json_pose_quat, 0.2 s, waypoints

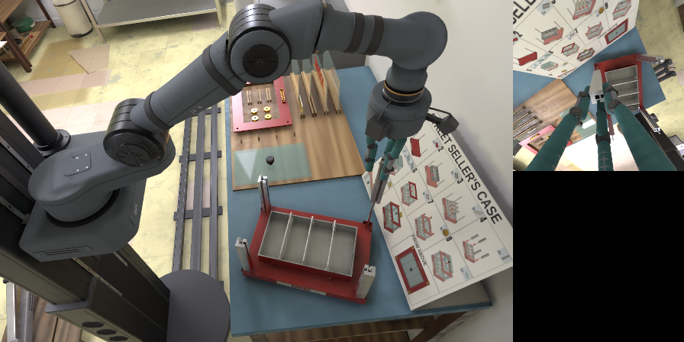R 690 16 293, 0 -1 -100, 15 -99 0, 26. Base. Camera 440 -423 875, -3 63 -77, 99 -8 -10
{"arm": {"position": [0.690, 0.016, 0.293], "rotation": [0.002, 0.997, 0.076, -0.001], "gripper": 0.026}, "base": [0.000, 0.000, 0.000]}

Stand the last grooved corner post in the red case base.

{"arm": {"position": [0.691, 0.017, 0.269], "rotation": [0.002, 0.997, 0.076, 0.000], "gripper": 0.001}}
